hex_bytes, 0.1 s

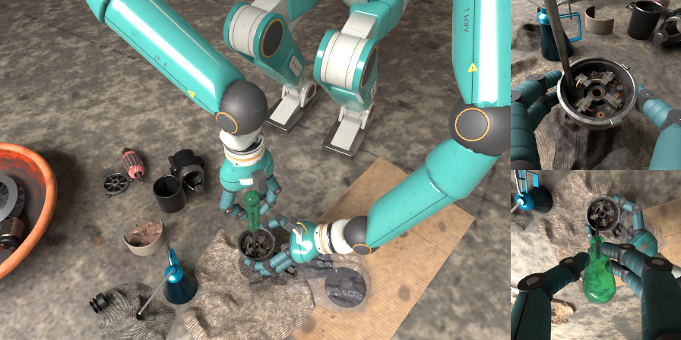R -31 584 384, 1 100 -3, 85 1 53, 13, tips 0 -15 145, 12 12 145, -12 18 146. L -24 766 406, -86 47 17, 20 1 98, 72, tips 0 46 145, 12 -43 146, -12 -43 146. Camera 846, -3 78 63, 100 4 0

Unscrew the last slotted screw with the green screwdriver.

8007FF8087F67F6569FFF8008008008008008008008008008038017F67DE8008248B4800800800800800800800800800
